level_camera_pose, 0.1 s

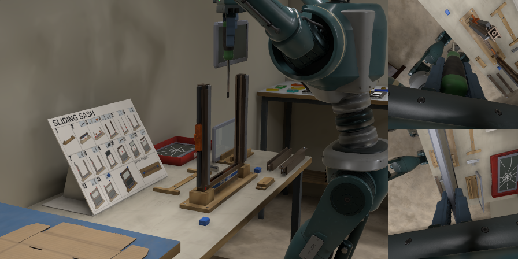R 121 38 1752, 2 100 1, -89 1 45, 9. L 90 72 1418, 0 100 0, -15 0 99, 29. Base. Camera 558, 0 21 98, 100 0 0
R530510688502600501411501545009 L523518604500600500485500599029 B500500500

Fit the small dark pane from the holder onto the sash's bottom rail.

R527510672501600501411501545000 L523518604500600500485500599000
